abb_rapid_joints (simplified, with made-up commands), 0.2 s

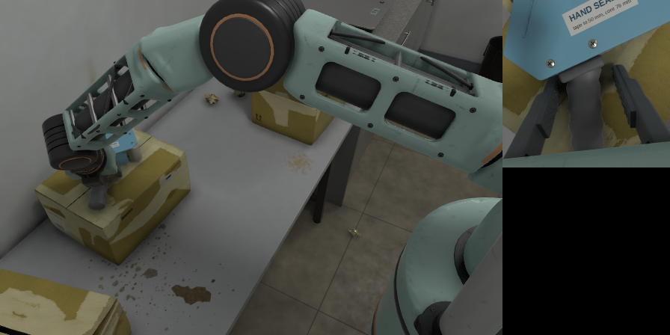R joints -51 70 10 63 -55 45 -83, 537 568 148, 51 -5 -86, -8 -100 1, 52. Torso joints 153. Camera -149 444 791, 68 -21 -70, -29 -96 0
MoveAbsJ [-50.8,69.8,10.4,62.7,-55.3,44.8,-82.8], v10, fine, tool0;
g_MoveTo 52.2;
Set_torso [153.4];

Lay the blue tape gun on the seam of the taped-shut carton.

MoveAbsJ [-51.1,68.3,10.4,64.2,-55.2,45.1,-82.4], v40, fine, tool0;
